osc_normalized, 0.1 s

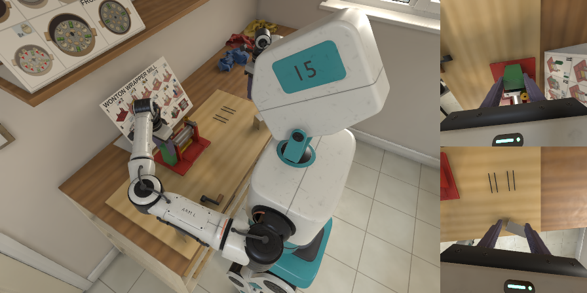R 369 -431 1050, 0 0 -100, -26 -97 0, 63. L 556 11 982, 0 -17 -99, 100 -1 0, 53. Base. Camera 33 453 1773, 33 -55 -77, -86 -51 0

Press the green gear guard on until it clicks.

[0.000, 0.000, 0.000, 0.000, 0.000, 0.000, 0.01, 0.003, -0.004, 0.000, 0.000, 0.000, 0.000, -0.07, 0.000, 0.000, 0.000]
